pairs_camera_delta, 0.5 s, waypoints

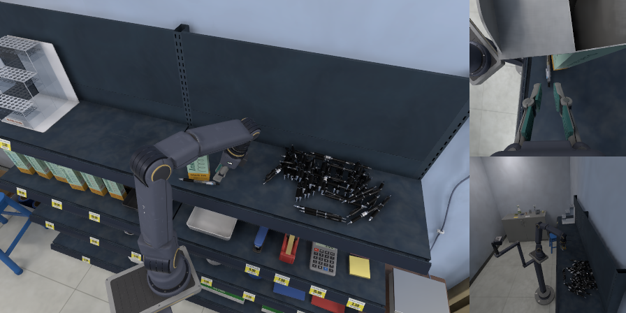R -51 56 961, -39 58 72, 17 -72 67, 22. Camera 807, 1 -68 -73

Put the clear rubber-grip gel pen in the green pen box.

position x=-19 y=+29 z=+37 rotation rx=+0.0 ry=+0.0 rz=+0.0
